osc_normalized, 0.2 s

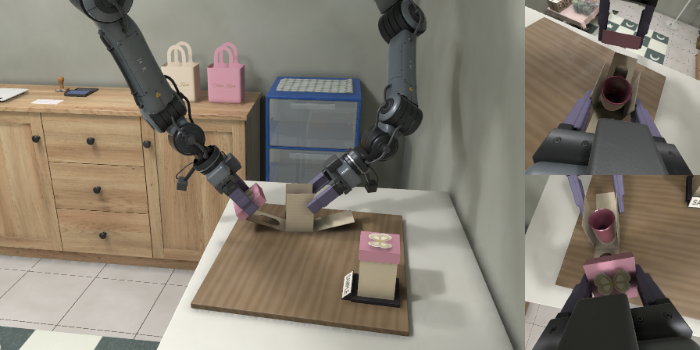R 36 -257 90, 50 40 -77, 62 -78 0, 72. L 150 -165 82, -60 -48 -64, -62 78 0, 66. Base. Camera 635 -1217 619, -47 80 -38, 86 50 0

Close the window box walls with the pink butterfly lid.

[-0.064, 0.079, 0.000, -0.005, 0.013, -0.165, -0.49, -0.001, 0.011, -0.002, -0.001, 0.002, -0.158, -0.40, 0.000, 0.000, 0.000]
